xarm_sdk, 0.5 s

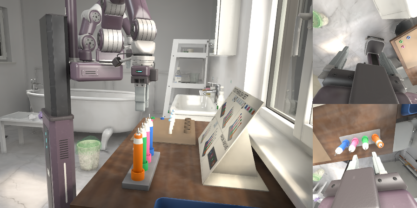R -12 -599 231, 0 0 -100, -68 -74 0, 43. L 423 281 318, 0 0 -100, 0 -100 0, 94. Base. Camera -372 -1203 370, 56 81 -19, 83 -56 3
right.set_servo_cartesian([-11.9, -598.6, 230.9, 180.0, 0.3, -42.6])
right.set_gripper_position(385)
left.set_servo_cartesian([423.2, 281.3, 318.5, -179.9, 0.0, 0.0])
left.set_gripper_position(850)
base.move(0.0, 0.0, 0.0)

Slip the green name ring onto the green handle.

right.set_servo_cartesian([70.5, -505.0, 233.9, 180.4, 0.4, -42.6])
left.set_servo_cartesian([423.4, 281.3, 318.5, -180.0, 0.1, 0.0])
